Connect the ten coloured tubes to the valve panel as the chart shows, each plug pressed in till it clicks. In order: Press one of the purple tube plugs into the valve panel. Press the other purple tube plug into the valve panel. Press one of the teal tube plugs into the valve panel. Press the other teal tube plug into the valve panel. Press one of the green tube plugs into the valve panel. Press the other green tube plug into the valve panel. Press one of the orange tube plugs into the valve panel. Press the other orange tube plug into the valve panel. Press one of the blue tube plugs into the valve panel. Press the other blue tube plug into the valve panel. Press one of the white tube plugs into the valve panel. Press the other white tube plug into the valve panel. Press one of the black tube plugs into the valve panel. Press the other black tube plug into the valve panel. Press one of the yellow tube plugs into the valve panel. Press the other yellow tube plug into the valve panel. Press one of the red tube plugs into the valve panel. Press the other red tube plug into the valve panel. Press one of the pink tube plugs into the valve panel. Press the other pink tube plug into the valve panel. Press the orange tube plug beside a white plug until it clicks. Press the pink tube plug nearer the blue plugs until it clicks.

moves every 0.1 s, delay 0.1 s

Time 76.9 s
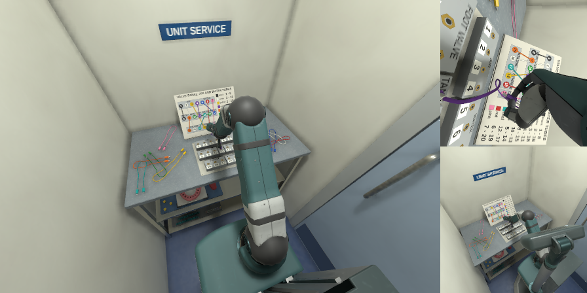C547 R492658432538562569413500549001t519535606i519556608m507545563e513557326 E481547

hold
hold
R500500499
hold
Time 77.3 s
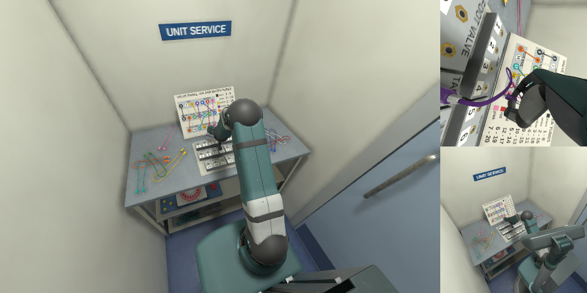C547 R493662432538561569413500548001t519535606i519556608m507545563e513559329 E481547

hold
R500510499502501502500
R501520499503502505500t500509496i502490494
R502524499503503505500t500508496i502491494
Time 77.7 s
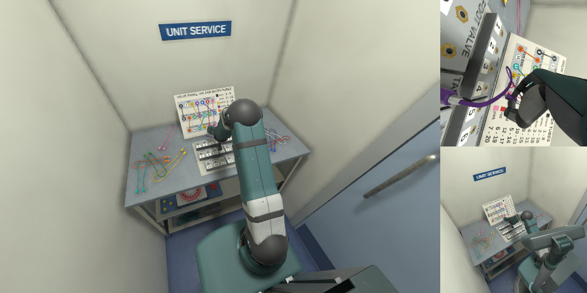C547 R493663432538561570413499549001t519535606i519556608m507545563e513560330 E481547

R502521499502502505500t500507497
R501515499502501503500t500508496i502492495
R500510500i501492496
R500505500
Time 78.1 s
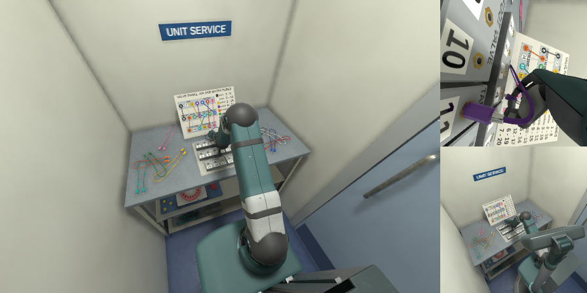C547 R493672432536561570415491552001t518534606i519556608m507545563e512566334 E481547

R500502499499500500500t500507497
R499501497497501502500
R498500496494502504500
R498500495493503505500
